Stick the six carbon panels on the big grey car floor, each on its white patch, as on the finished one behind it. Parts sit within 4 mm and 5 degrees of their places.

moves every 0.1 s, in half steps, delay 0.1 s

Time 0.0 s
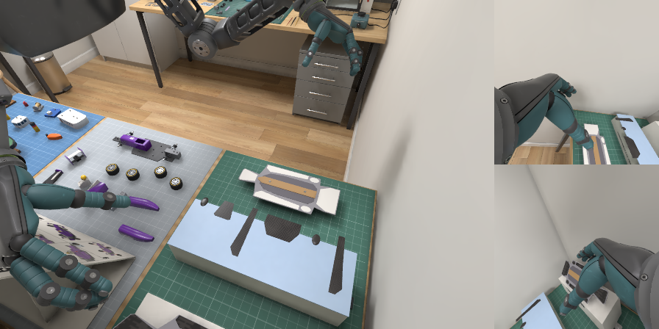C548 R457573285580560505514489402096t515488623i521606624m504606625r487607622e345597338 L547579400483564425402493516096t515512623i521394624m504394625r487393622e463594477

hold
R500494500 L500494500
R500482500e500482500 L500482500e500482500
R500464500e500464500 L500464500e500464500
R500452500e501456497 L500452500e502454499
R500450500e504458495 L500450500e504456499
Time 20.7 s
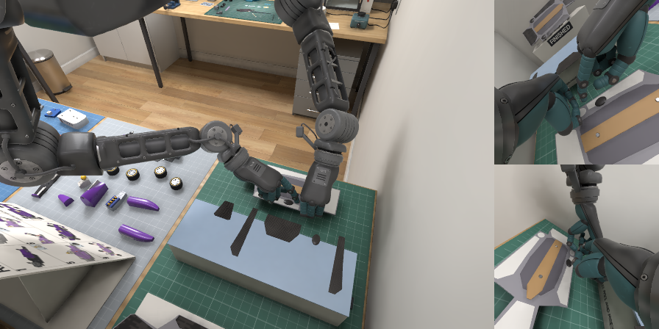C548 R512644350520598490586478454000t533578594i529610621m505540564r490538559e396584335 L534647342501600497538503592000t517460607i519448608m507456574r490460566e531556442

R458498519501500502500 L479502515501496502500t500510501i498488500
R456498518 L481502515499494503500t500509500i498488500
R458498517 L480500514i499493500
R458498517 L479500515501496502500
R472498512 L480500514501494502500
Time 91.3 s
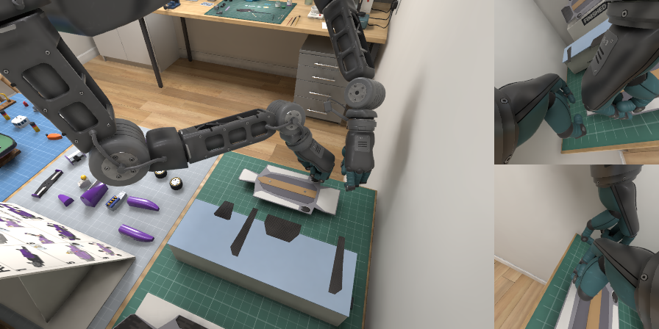C548 R543645371497599510592507462000t521544580i518545624m506544575r490540566e438586337 L560639358501600496511504599016t517475606i517431608m506456574r490460566e542541454

R503504493i499508502
R502504492
R500504490i499507502
R498504489
hold
Ri498508503
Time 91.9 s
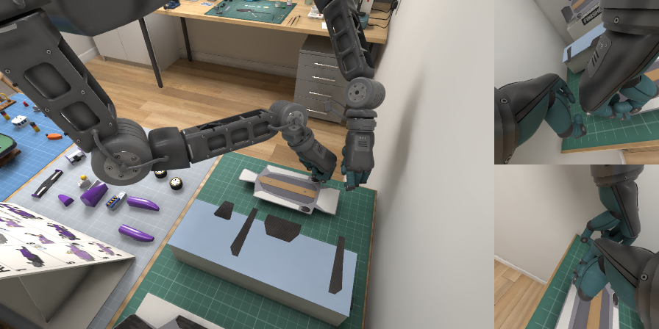C548 R543645371497599510593507463000t521544580i518544623m506544575r490540566e439586336 L560639358501600496511504599016t517475606i517431608m506456574r490460566e542541454

R499504488i498509503
Ri498510503
R498504489i498511503
R499502491i497512503
R501502494i497513503
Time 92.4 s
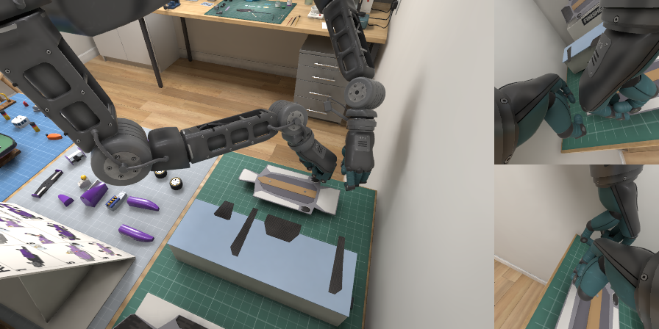C548 R543645371497599511593507463000t521544580i518545623m506544575r490540566e439586336 L560639358501600496511504599016t517475606i517431608m506456574r490460566e542541454

R504500495i497512503
hold
Ri497512503
R501502494 L499500498
R500504493
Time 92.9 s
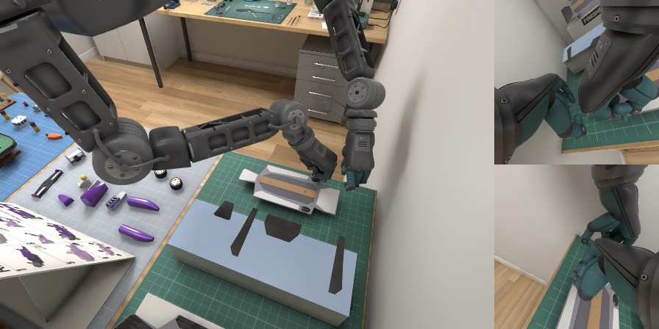C548 R544645371497599510593507463000t521544580i517548625m506544575r490540566e440586337 L560639358501600496511504599016t517475606i517431608m506456574r490460566e542541454

Ri498508502
R495508493i498508502
R495510489
R494510487
R493510486497500502500i498507502
Ri498506501
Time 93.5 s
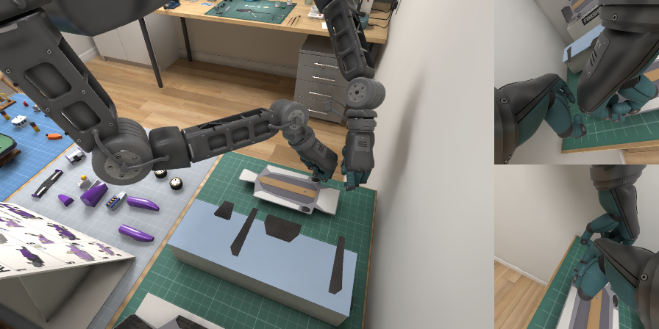C548 R544644371497599510593506463000t521544580i517551626m506544575r490540566e439586337 L560638358501600496511504599016t517475606i517431608m506456574r490460566e542541454

Ri498506501
hold
Ri499504501
hold
R495510496i499503501
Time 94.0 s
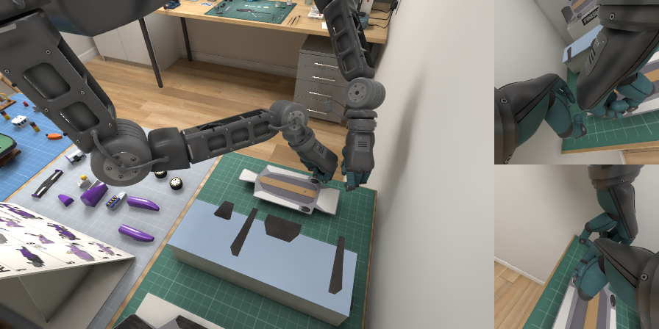C548 R544644370497600509593506463000t521544580i517552625m506544575r490540566e439586336 L560638358501600496511504599016t517475606i517431608m506456574r490460566e542541454

R496508501
R497502502i499502501
R498498504501500502500
R490492507502500499500 L495504503500504500500
R475484510499500498500i500497499 L482510510500512500500
R457484515498500497500i501495499 L468518517500520500500
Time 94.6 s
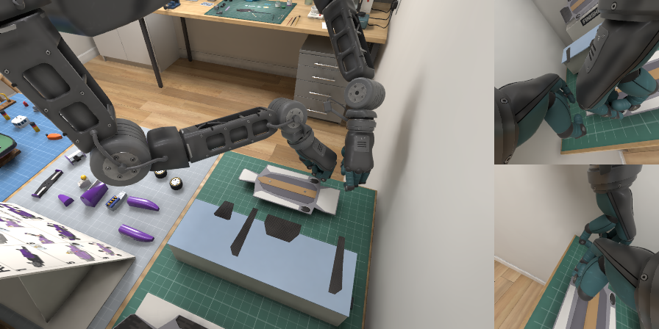C548 R542643371497599510593506463000t521544580i516554626m506544575r490540566e439586336 L559639359501600496513504599016t517475606i517431608m506456574r490460566e541541454

R449486518495500493500i501495499e454508493 L461524522500528500500
R443488520495500493500e450506491 L461526524500530500500
R439490517495500493500 L464522522498526501500
R442490518495500493500 L474516515498518501500
R450492515495500493500 L487510506501508502500
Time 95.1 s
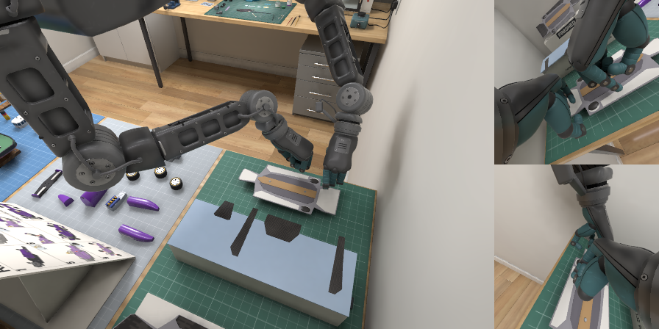C548 R528639375503600506593500463000t521544580i517548625m506544575r490540566e426588335 L550645364500600495535505593016t517475606i517431608m506456574r490460566e538547458

R465496509 L498502501
R485498506499500498500
hold
R500500500
hold
hold
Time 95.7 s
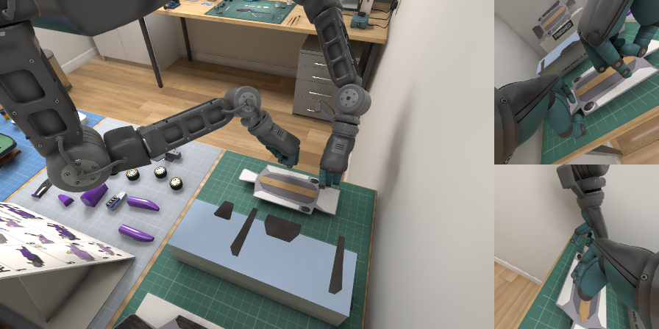C548 R522638377506600504593496463000t521544580i517548625m506544575r490540566e419588335 L549646365499600496537504593016t517475606i517431608m506456574r490460566e538548458

hold
Rt506505503i498513503m500500504r500500501
Rt519520508i499545503m499508528r500498513
Rt529534506i503574489m497549550r497521545
Rt530543498i509578472m498593534r494571550
Rt518542485i510553470m499595503r493602518
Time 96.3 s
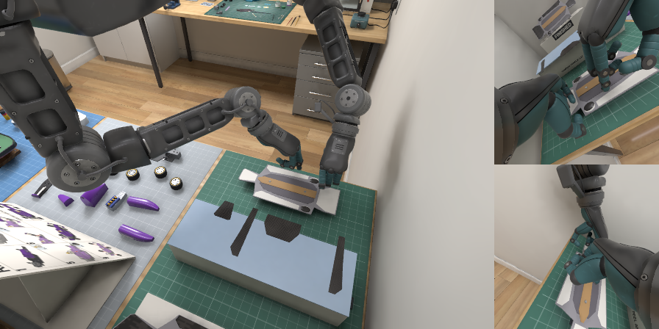C548 R522638377505600504593496463002t544568590i517604625m505567618r489545597e419588335 L549646365499600496537504593016t517475606i517431608m506456574r490460566e538548458

Rt508528483i508527478m500561481r495586487
Rt499515486
Rt498503498i502499500m501499501r500510491
Rt498493508i502493507m501459519r501479515
Rt493485517i503484513m501408502r505424518
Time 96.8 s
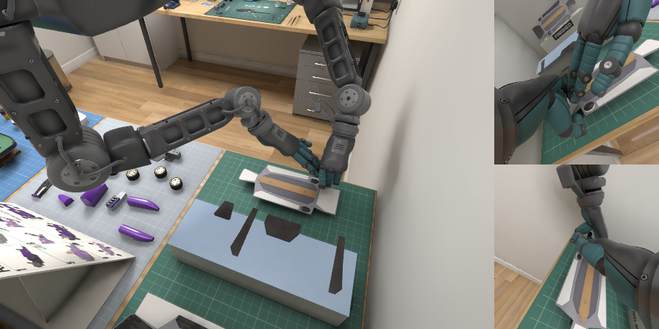C548 R522638377506600504593496463020t557601576i527637604m504637616r483639604e419588335 L549646365499600496537504593016t517475606i517431608m506456574r490460566e538548458

Rt482480518i502480514m501402457r507398480
Rt477483513i501483511m501437439r506421444
Rt483490505i500490505r503466445
Rt491497499r501496474
Rt498497500i500498500m500500495r500500494
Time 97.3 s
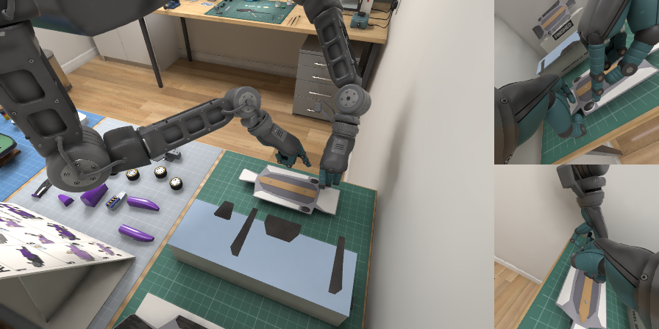C548 R522638377505600504593496463000t534580594i528611622m506540567r490537565e419588335 L549646365499600496537504593016t517475606i517431608m506456574r490460566e538548458

Rt500498501i500499500r500501495 Lt500496500i500505500
R496506498498500497500i501501499 L492502503503502498500
R489510495493500493500 L486506507505504497500t500496500
R485514493490500490500i501504498 L481508508504504499500i500503500
R487514495492498488500 L480510509t500498500
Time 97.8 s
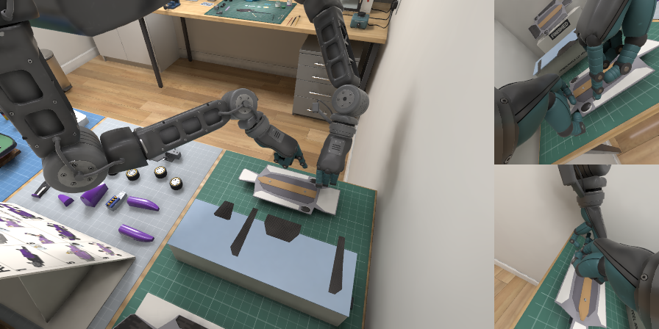C548 R520640376510599500592491463000t533578595i529606624m506540564r490538558e416588334 L546647366500600498539501592009t517470607i518436608m506456574r490460566e538547458

R487514495493498490500 L485510506t500501500i500501500
R485514493493498490500 L492510506t500499499i500503499m500500499r500500499
R485514493493500490500 L498508504t500499500i500501500m499500500r500500501e502496496
R487512495493500490500 L501506502t500498499i500502499m499500500r499500500e502496496
R492508498495498493500 L504502502t500499500i500499500m500500501r500500501
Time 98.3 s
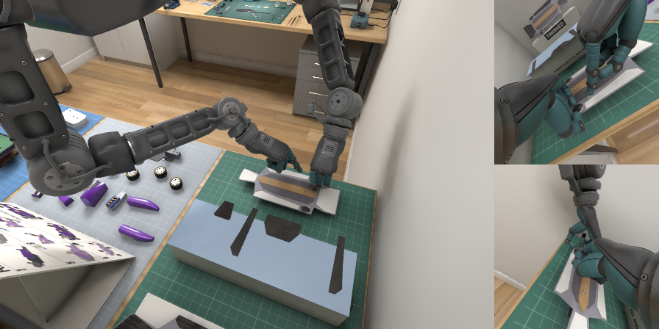C548 R518643374519598494591481465000t533578595i529606624m506540564r490538558e412587332 L544649367500600499539501592007t517469606i518438608m506456574r490460566e538548458

L501502504
L502500506
L503500505
hold
hold
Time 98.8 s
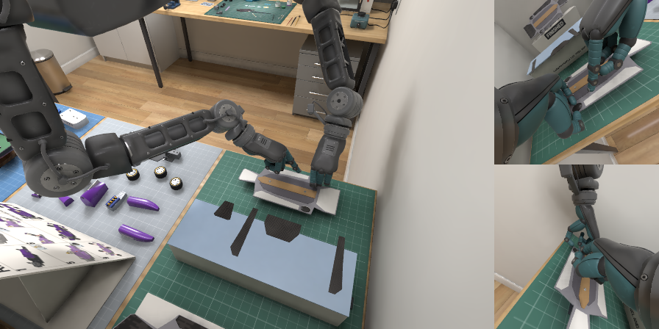C548 R517644374521598493591478466000t533578595i529606624m506540564r490538558e411587331 L544649368500600499539501592006t517468606i518437607m506456574r490460566e538548459

hold
L499500498t500506500i499494500
L499498498
L499494496
L502488496
L510484493
L519484489
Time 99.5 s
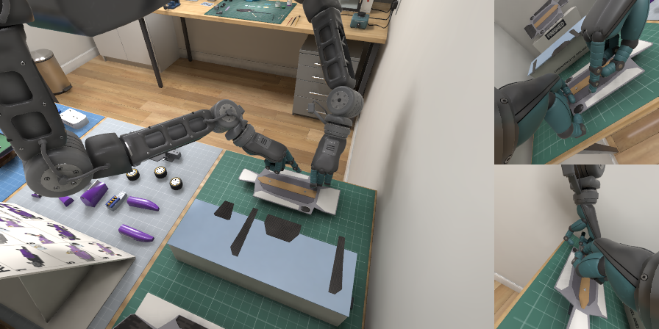C548 R517644374521598493591478466000t533578595i529606624m506540564r490538558e411587331 L545648367500600499539501592015t517474606i517431608m506456574r490460566e538547459

L525488487
L525494490
L515498494
L506498498
hold
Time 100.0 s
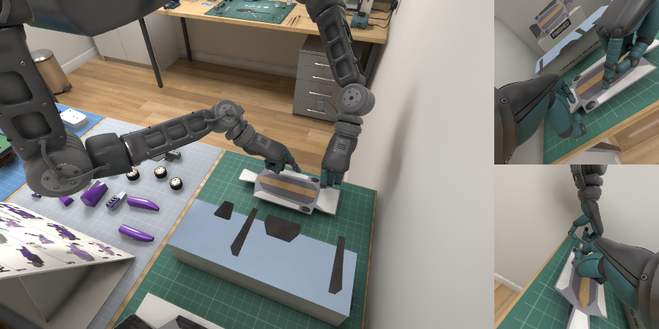C548 R517644374521598493591478466000t533578595i529606624m506540564r490538558e411587331 L550645365500600499539501592015t517474606i517431608m506456574r490460566e538547457

hold
R514502495
R526506489
R535506488499500498500
R535506488e532502497
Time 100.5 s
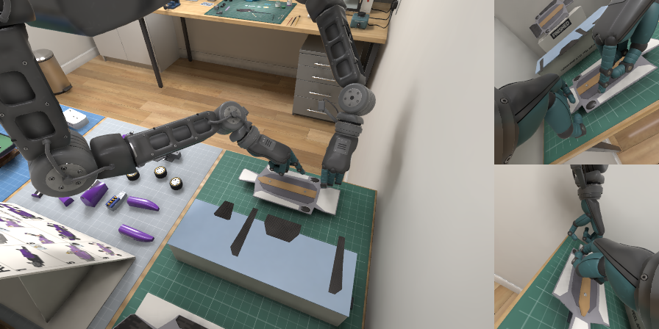C548 R521645372521598493591478466000t533578595i529606624m506540564r490538558e413588332 L550645365500600499539501592015t517474606i517431608m506456574r490460566e538547457

R534506489
R531506489499500498500
R519510492
R509512496
R502512499
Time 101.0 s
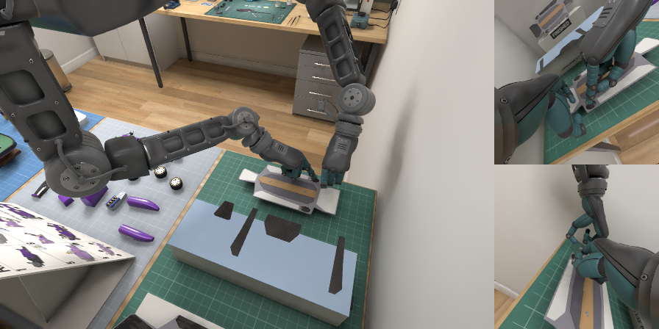C548 R528647370522597492591477466000t533578595i529606624m506540564r490538558e420588332 L550645365500600499539501592015t517474606i517431608m506456574r490460566e538547457

R500508500
R498506501
R496506501i500504498
R494508502i500504497
R494508502i500504497
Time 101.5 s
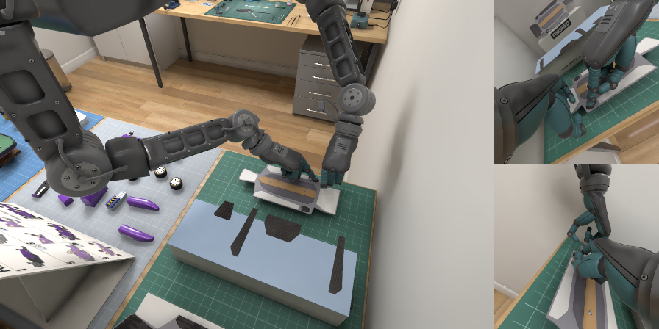C548 R528648370522597492591476466000t533578595i528608623m506540564r490538558e420588332 L550645365500600499539501592015t517474606i517431608m506456574r490460566e538547457

R496508501i501503497
R496508501i501503496
Ri501502496
Ri501501497
Ri501502497
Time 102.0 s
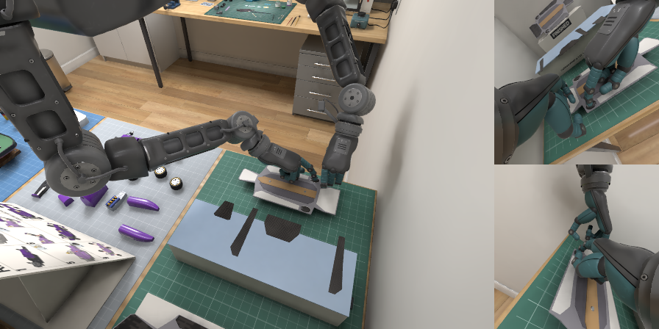C548 R527650370522597492591477466000t533578595i530614617m506540564r490538558e419588332 L550645365500600499539501592015t517474606i517431608m506456574r490460566e538547457

Ri500499499
Ri499497502
R500502500i499497504
R498504501
R496506501i500498502
R496510501
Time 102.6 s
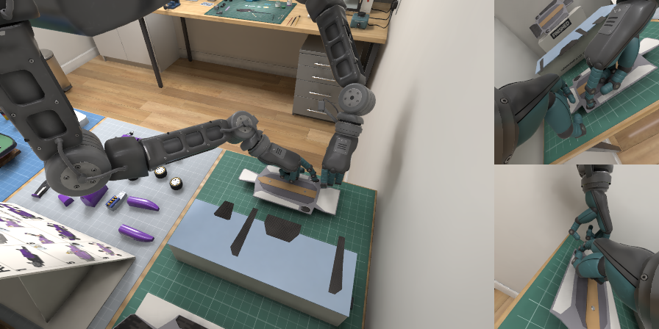C548 R527650370523597492591476466000t533578595i529613619m506540564r490538558e419588332 L550645365500600499539501592015t517474606i517431608m506456574r490460566e538547457

R496512501i500497502
R496512501i500494503
R496512501501500504500
R497510499
Ri500492504
Ri500491504
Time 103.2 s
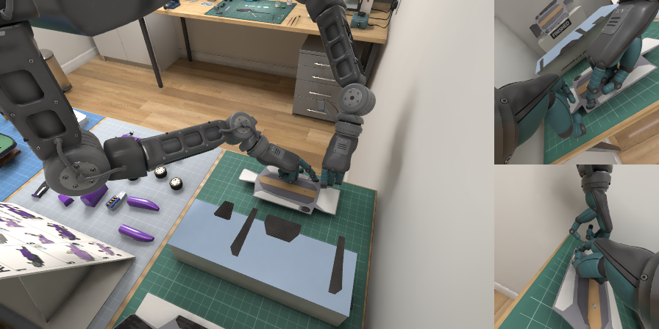C548 R526650371523597492591475466000t533578595i529615619m506540564r490538558e419588332 L550645365500600499539501592015t517474606i517431608m506456574r490460566e538547457

Ri500490504 L502498499502496499500
R499504498i500489504 L504484492502482499500
R502498496i500488504 L508470487500466500500
R502492499i499489504 L511462485499458498500e527442501
R498486501 L509464484499460498500e530430487
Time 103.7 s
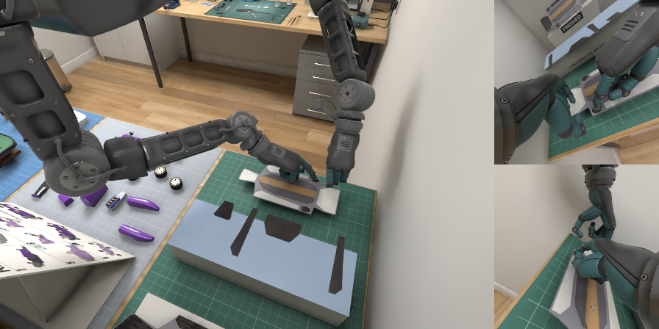C548 R527649370523597492591476466000t533578595i529610621m506540564r490538558e419588332 L552641363501600499523501597015t517474606i517431608m506456574r490460566e540543458

R492482503 L505478489500476500500e519452485
R485478506i499495501
R464484515i500505498 L498500501
R443492522501500502500i500507497e462496497
R428498530i501508497e453496498
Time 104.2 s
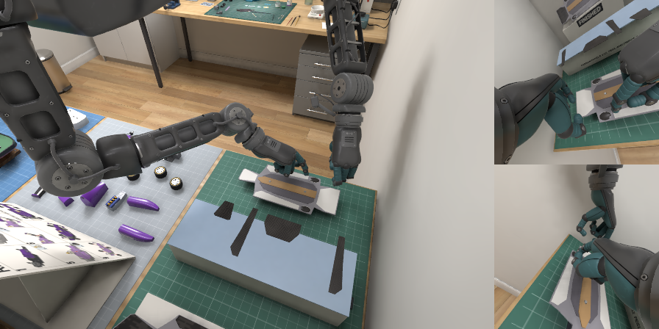C548 R521645372521597492591477466000t533578595i528604623m506540564r490538558e416588332 L553637361501600499509501600015t517474606i517431608m506456574r490460566e545533455

R422498531499500503500e448494502
R421498533e447492505
R422496531501500502500e449490503
R421496533501500502500e451488502
R422496531e455486504
